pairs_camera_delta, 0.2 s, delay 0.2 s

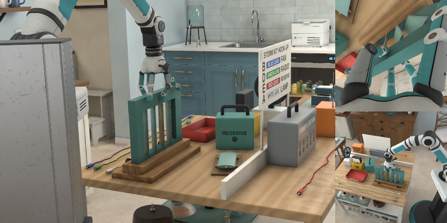R -42 -53 1955, 4 98 21, -89 -6 46, 31, tips 0 -22 147, 112 -36 130, 14 20 148, -14 20 148, -111 -36 130. Base. Camera 620, -4 -98 -21

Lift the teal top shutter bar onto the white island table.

position x=+1 y=+0 z=+0 grip=-20 thumb thumb_x=+0 thumb_y=+28 thumb_z=-19 index index_x=-4 index_y=+2 index_z=+4 middle middle_x=-17 middle_y=-23 middle_z=-17 ring ring_x=+17 ring_y=-23 ring_z=-17 little little_x=+4 little_y=+2 little_z=+4 | base forward=+0 left=+0 turn_left=+0.0
